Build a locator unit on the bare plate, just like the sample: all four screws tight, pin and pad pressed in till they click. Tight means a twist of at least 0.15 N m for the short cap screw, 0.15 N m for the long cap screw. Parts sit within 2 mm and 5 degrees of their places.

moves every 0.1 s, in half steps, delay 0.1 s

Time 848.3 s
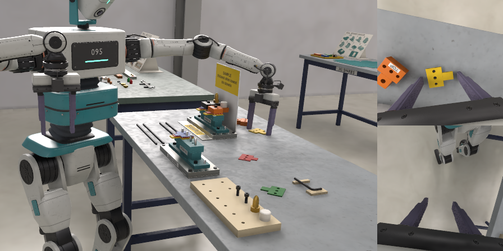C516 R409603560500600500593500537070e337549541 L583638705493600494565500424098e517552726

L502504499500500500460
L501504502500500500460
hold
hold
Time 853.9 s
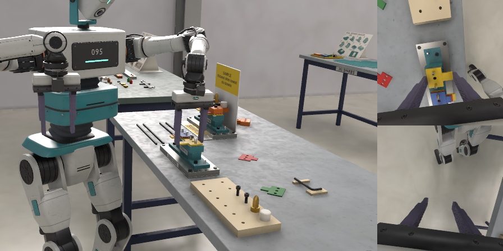C516 R409603560500600500593500537070e337549541 L506618597497600508407500462074e509540666

hold
hold
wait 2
L500494500
L503468501
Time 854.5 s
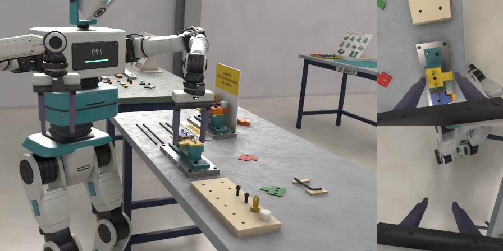C516 R409603560500600500593500537070e337549541 L506617597497600508407500462085e509539666

L512442505500502500504
L552452524497514499500
L595476544497526499500
L617492552497536499500
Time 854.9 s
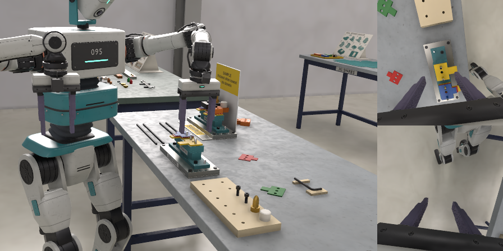C516 R409603560500600500593500537070e337549541 L518608602498600507404500472089e511536672

L617500552496542500500
L616502553496546500500
L617504552495548498500
L611520549495546498500
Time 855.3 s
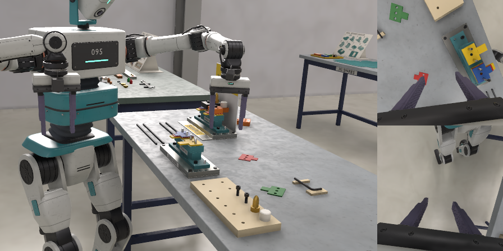C516 R409603560500600500593500537070e337549541 L544608613499600503400499507089e515540680

L602540544495544498500
R500500500 L575562532497536499500
L545576519497526499500
L520570507499516498500
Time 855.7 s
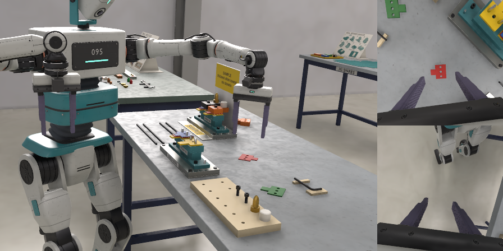C516 R409603560500600500593500537070e337549541 L561621621499600500406499533089e517549681

L505554502499510498500
L499530498
L500510500
hold
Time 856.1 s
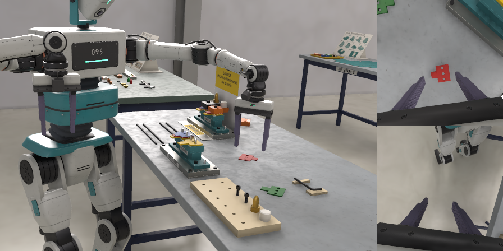C516 R409603560500600500593500537070e337549541 L562628621500600500407500538089e517553681

hold
L500524500500498500500
L499548503
L499550503
L500536500
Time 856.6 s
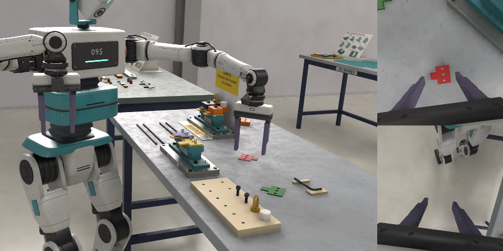C516 R409603560500600500593500537070e337549541 L562635621500600500407500537089e517556681

L499518498
hold
L500504500
L500502500500500500460
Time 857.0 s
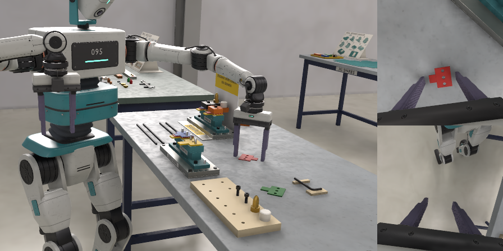C516 R409603560500600500593500537070e337549541 L562638621500600500407500537089e517558680

L500504500500500500460
L500502500500500500460
hold
L500504500500500500460
L500504500500500500460
L500504500500500500490
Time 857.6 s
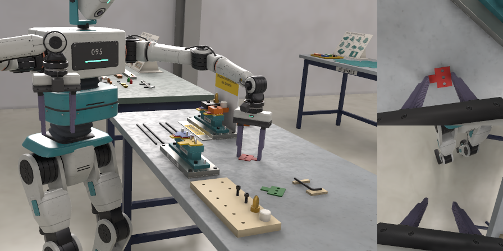C516 R409603560500600500593500537070e337549541 L562638621500600500407500537063e517558680

L500504500500500500490
L500504500500500500490
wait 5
L500472500500506500500
L500436500500516500500e501458506
L498404496500538500500e498446505
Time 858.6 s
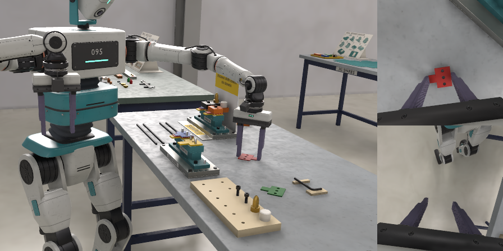C516 R409603560500600500593500537070e337549541 L562634621500600500408500540063e517553681

L490390494500560500500
L473396485500574500500
L455414472501580502500
L438442461501582502500
